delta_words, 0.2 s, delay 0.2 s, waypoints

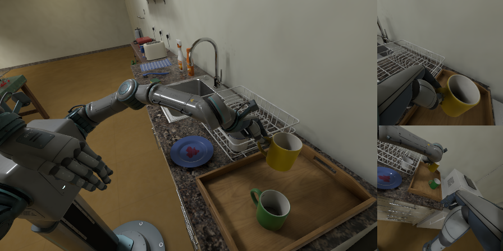R -256 280 228, 0 100 0, 100 0 -7, 93, tips 15 -10 122, 21 103 119, 4 105 123, -13 105 119, -28 101 98. L 203 393 397, 59 72 -37, -39 -14 -91, 0, tips 13 -45 120, 17 -53 120, 7 -33 71, -8 -28 64, -17 -31 56. Camera 593, -7 61 79, 99 11 0

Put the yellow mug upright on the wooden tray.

R left 1 tipaway 0 L right 7 down 64 near 25 tipright 1t512470482i506528485m500500500r500499499l501500501
